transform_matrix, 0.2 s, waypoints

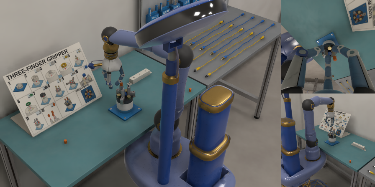R 348 51 182, 2 -1 -100, 52 -86 2, 25, tips 0 -21 146, 18 10 146, -18 10 146. Base. Camera -679 967 1170, 54 -58 -61, -73 -68 1
matrix: 0.856 0.517 0.021 0.348 0.518 -0.856 -0.012 0.051 0.012 0.021 -1.000 0.182; gripper: 0.025; thumb: 0.000 -0.021 0.146; index: 0.018 0.010 0.146; middle: -0.018 0.010 0.146
base: 0.000 0.000 0.000

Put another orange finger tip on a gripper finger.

matrix: 0.855 0.519 0.015 0.350 0.519 -0.855 -0.004 0.110 0.011 0.012 -1.000 0.164
